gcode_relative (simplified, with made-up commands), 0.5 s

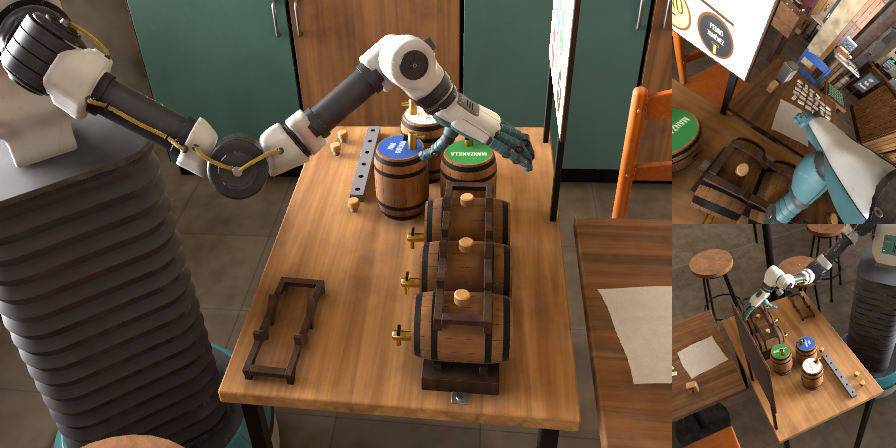R 580 -508 247, 2 4 -100, 76 -64 -1, 96, tips 16 -36 106, 21 130 107, 4 130 108, -13 131 104, -31 124 84. Base. Camera -69 -1313 918, 34 72 -60, 87 -49 -10

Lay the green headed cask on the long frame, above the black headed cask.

G91 G1 X-0.2 Y-0.6 Z0.0 A0.0 B0.0 C0.0 S95.9
M100 (base) 56.3 48.2 -3.1
